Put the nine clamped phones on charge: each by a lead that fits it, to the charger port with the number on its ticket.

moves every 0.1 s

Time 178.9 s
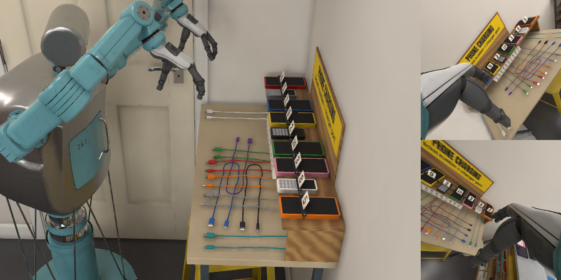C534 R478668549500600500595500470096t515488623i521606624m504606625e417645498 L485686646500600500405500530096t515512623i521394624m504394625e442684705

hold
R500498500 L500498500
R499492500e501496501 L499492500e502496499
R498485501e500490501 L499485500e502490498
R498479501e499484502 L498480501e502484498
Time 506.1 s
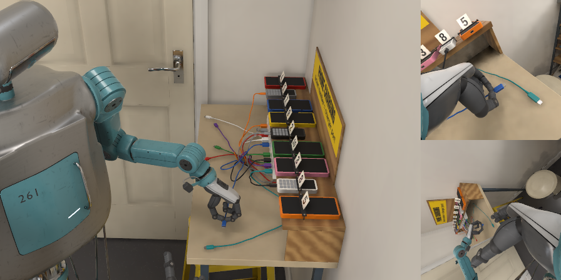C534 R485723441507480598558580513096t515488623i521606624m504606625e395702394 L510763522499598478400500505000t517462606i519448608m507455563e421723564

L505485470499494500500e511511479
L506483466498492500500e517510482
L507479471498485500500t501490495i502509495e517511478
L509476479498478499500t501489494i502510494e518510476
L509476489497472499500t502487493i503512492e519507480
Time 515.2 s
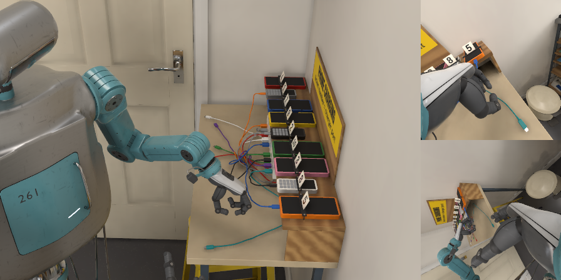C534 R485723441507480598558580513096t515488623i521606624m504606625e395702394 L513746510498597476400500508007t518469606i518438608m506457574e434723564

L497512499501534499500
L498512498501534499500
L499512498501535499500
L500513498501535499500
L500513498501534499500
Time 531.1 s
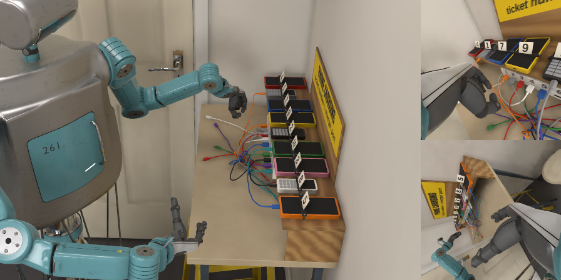C534 R485723486507479598558580513096t515488623i521606624m504606625e395702440 L524735625525596486450501413006t518468606i518438607m506457574e434718618

L490513497501533501500e466485519
L490513496501534501500e470482519
L491513496501534501500e476480519
L491514496501534501500e481477519
L491514496501533501500e488475520
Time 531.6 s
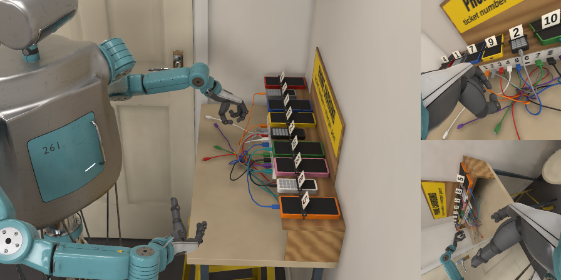C534 R485723486507480598558580513096t515488623i521606624m504606625e395702440 L519742623511597477409501459006t518468606i518438607m506457574e420708628

L491513496501533500500e494474520
L491513496501534500500e500478517
L491513496501534500500e505491508
L491514495501534500500e509498503
L491513494501534499500
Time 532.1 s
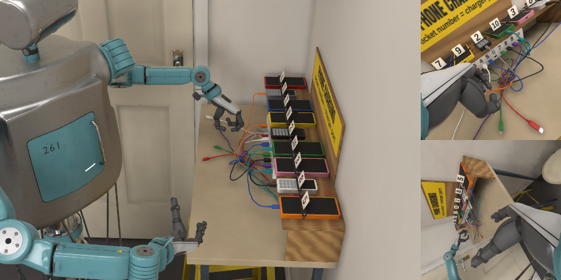C534 R485723486507480598558580513096t515488623i521606624m504606625e395702440 L513750620496597477402501519006t518468606i518438607m506457574e420700634

L490513495502534499500
L489514495502534499500
L490513494502534499500
L490513494502534499500
L490513495502533499500
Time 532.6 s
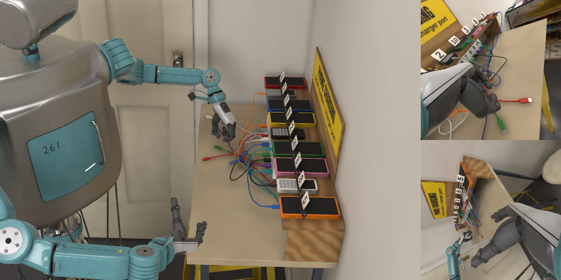C534 R485723486507480598558580513096t515488623i521606624m504606625e395701440 L507757617487598486431501572006t518468606i518438607m506457574e429698636

L491512495501530499500
L492510496501527500500
L494508497501521500500
L496506498501514500500
L498503498501507500500
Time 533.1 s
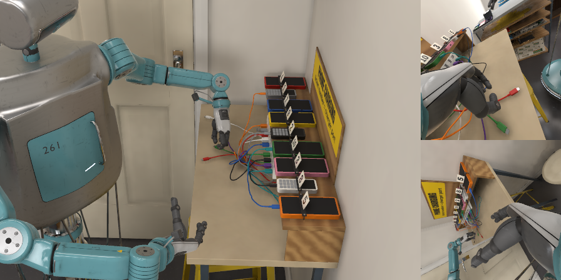C534 R485723486507480598558580513096t515488623i521606624m504606625e395701440 L504761616484598493464500593006t518468606i518438607m506457574e438698636

hold
hold
hold
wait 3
L495507499
L490516497
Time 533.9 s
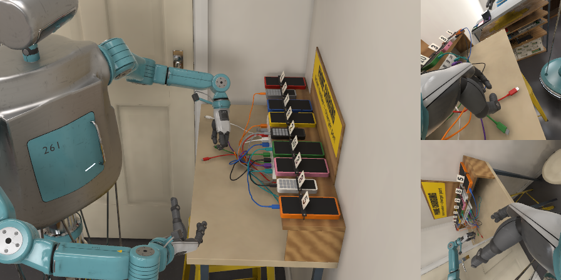C534 R485723486507479598558580513096t515488623i521606624m504606625e395701440 L503762616484598494464500593006t518468606i518438607m506457574e438698636

L487522496
L487524496500499500500
L491524497
L497520498
L500512499
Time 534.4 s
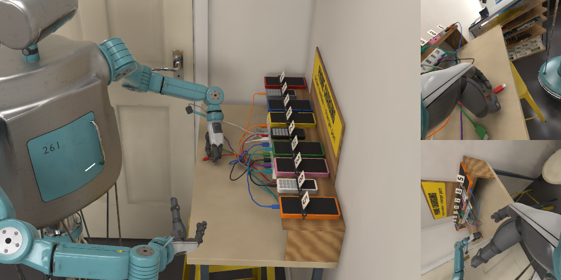C534 R485723486507480598558580513096t515488623i521606624m504606625e395701440 L498774614483598494463500593006t518468606i518438607m506457574e435703633

hold
hold
L500501501
hold
Lt500496500i501505500
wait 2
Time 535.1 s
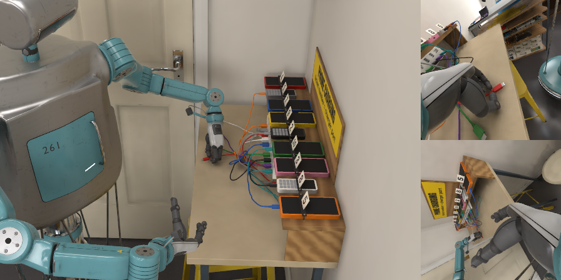C534 R485723486507479598558580513096t515488623i521606624m504606625e395701440 L498775614484598494463500593002t518466606i519441607m506457574e435703632

Li500504500
Lt499498501i500504501
Li500504501
Lt500502500i501504500
Lt500499499i500503499m500500499
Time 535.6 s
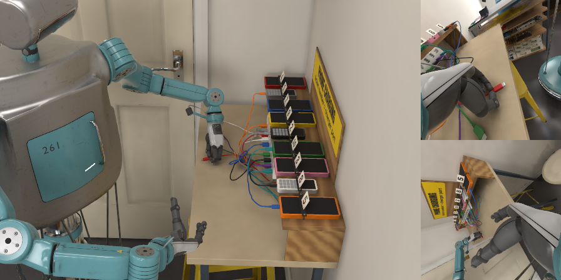C534 R485723486507479598558580513096t515488623i521606624m504606625e395701440 L499774614484598494463500593000t518464607i519445608m506457574e436703632

Lt500495497i501505497m500500497
Lt501493497i501506497
Lt500496499i500503499m500500497
Lm500500497
Lt500496499m500500497
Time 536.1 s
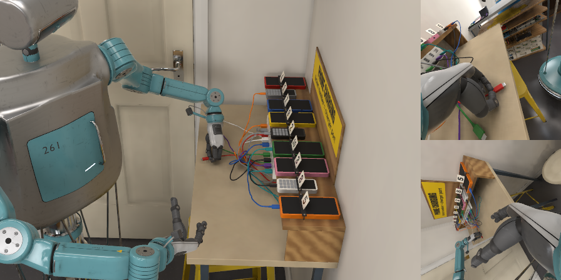C534 R485723486507479598558580513096t515488623i521606624m504606625e395701440 L498775614484598494463500593000t518463606i519448607m507456570e436703632

Lt500497499m500500497
hold
L499500500m499500500
L495494500m500500501
L490487500m500500502
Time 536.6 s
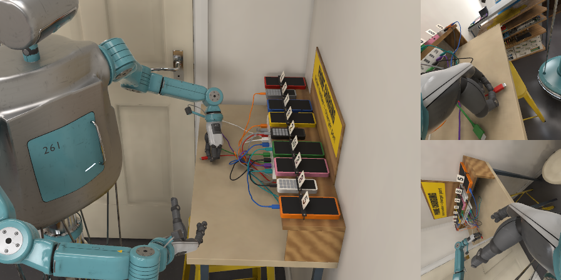C534 R485723486507479598558580513096t515488623i521606624m504606625e395702440 L497773614484598494463500593000t517463606i519448608m506456568e434703633

L482483499500501500500t501496498i501504498
L475484497499501501500t501495498m500500499
L471487496499501502500i501505498
L469490496499502503500t501494497i501505497m500500498
L468492496499502503500t501493497i501506497m500499498
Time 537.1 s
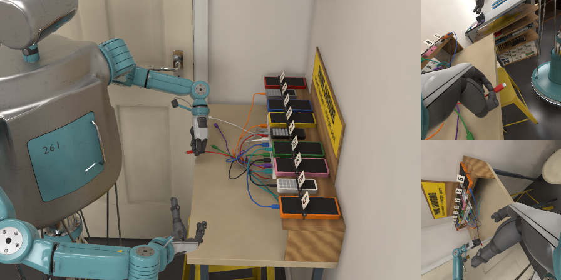C534 R485723486507479598558580513096t515488623i521606624m504606625e395701440 L483766612481598494466499594000t518462606i519448608m507456568e422698635

L469492495499501502500i501507496m500499498e471501494
L469491495499501502500t501492496m500499498e470510486
L470492496499502502500t501491495i502508495m500500498e473509486
L476494497499502502500m500500498e479506488
L482496498499501502500m500500498e485506489
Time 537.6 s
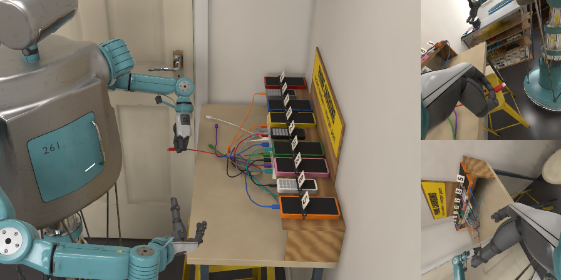C534 R485723486507480598558580513096t515488623i521606624m504606625e395702440 L468762610478597493468500595000t518462606i519448608m507455564e407701630

L491498499e492505493
L497499499
hold
hold
hold
L505498491500498501500
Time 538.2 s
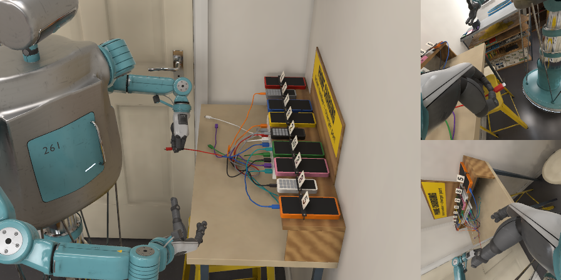C534 R485723486507480598558580513096t515488623i521606624m504606625e395702440 L467761609477597492468500595000t518462606i519448608m507455563e405702628

L510496481500496501500
L515493472500495501500
L518492466499493501500
L520491463499492500500
L520491462499492501500
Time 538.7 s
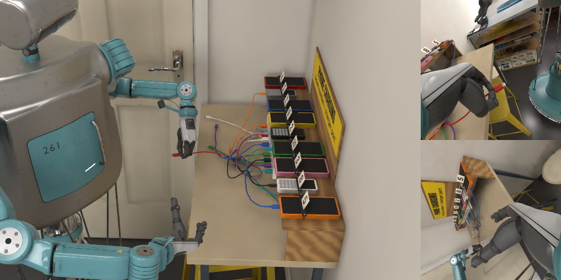C534 R485723486507480598558580513096t515488623i521606624m504606625e395702440 L475758595476597489458500591000t518462606i519448608m507455563e409706626

L521490462499492501500
L521490463499490501500
L522489467499483500500e508516485
L523488471499476500500e502518480
L522487474499472500500t501492496i502507496m500500499e498518477
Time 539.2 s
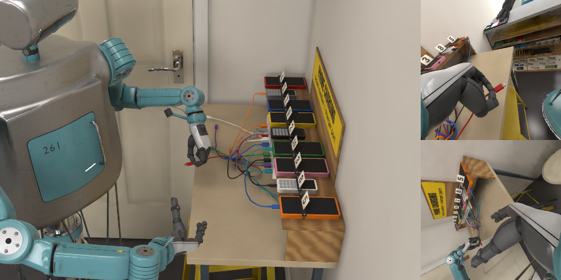C534 R485723486507480598558580513096t515488623i521606624m504606625e395702440 L487752576479596482436500577000t518462606i519448608m507455563e415714620

L522487476500470500500t501495498i501504498m500500501e498512483
L522487478500469500500m500501503e500508488
L521487478499468500500i498505497m500501504e504507492
L521488477499469500500t501494497e510509491
L521488477499469500500i501506496m500500502e516512486
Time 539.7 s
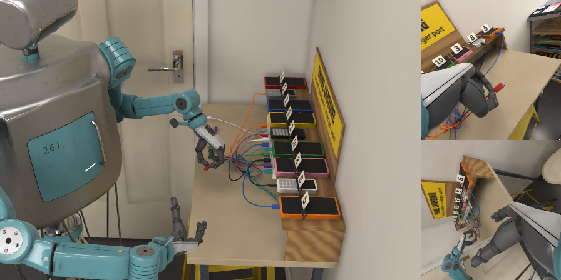C534 R485723486507479598558580513096t515488623i521606624m504606625e395702440 L499746564491596473405500531000t518462607i519448608m507456567e417719613

L521487478500469499500t501493496i502507496e520517475
L521487478500469499500t501492496e524519469
L521488481499468500500i501508495e528517469
L520491486499468500500e530512473
L518495494500469500500t501490494i499509494e524510471
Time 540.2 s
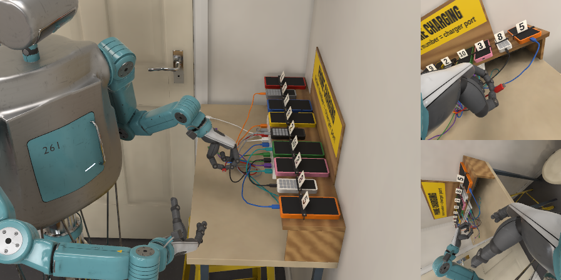C534 R485723486507480598558580513096t515488623i521606624m504606625e395702440 L511740553507595471403500474000t517462607i523449608m507456568e431728599

L516498501500469500500e521508474
L514499503500469499500e521505476
L515499504500469499500t502488494i502510493m500500499e521505472
L516500504500469500500e519504465
L516500504500469500500t503488493i503512492e520502462
